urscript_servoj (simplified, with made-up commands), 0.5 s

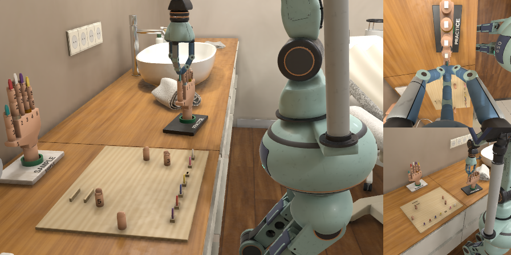R joints 14 -3 123 3 52 -154, 333 -82 216, 1 0 -100, -75 66 -1, 0, tips 0 -5 147, 5 4 147, -6 3 147. Torso joints 272. Base. Camera 150 1108 482, 12 -93 -36, -99 -12 -1
servoj([0.2446, -0.0533, 2.1387, 0.0460, 0.9108, -2.6944])
rq_move(255)
set_thumb([0.000, -0.005, 0.147])
set_index([0.005, 0.004, 0.147])
set_middle([-0.006, 0.003, 0.147])
set_torso([0.272])
set_base([0.000, 0.000, 0.0000])

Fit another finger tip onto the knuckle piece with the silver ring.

servoj([0.2469, -0.0849, 2.0985, 0.0441, 0.9860, -2.6928])
rq_move(220)
set_thumb([0.000, -0.018, 0.147])
set_index([0.015, 0.009, 0.146])
set_middle([-0.016, 0.009, 0.146])
